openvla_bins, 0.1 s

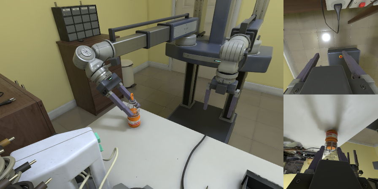R -29 50 550, 68 73 9, 41 -49 77, 43. L 305 64 643, 4 85 52, -80 -29 52, 80. Camera 1147, -4 -85 -52

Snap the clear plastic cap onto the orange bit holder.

128 129 129 128 128 128 91 128 129 129 128 128 128 255
